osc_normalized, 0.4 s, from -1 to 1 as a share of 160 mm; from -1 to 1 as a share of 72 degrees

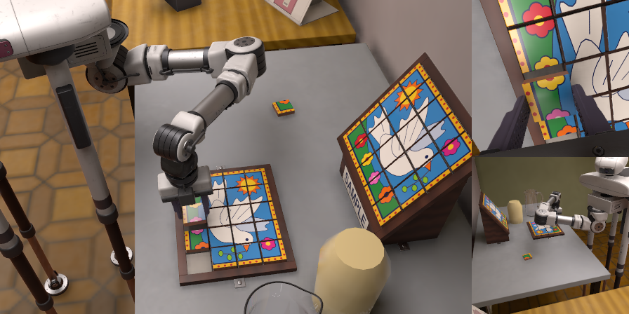R 290 -428 58, 10 -3 -99, 95 -31 10, 50. Base. Camera 89 -1083 960, 29 62 -73, 90 -43 -1

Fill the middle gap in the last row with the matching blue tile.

[-0.006, 0.003, -0.076, 0.000, 0.000, 0.000, 0.16, 0.000, 0.000, 0.000]
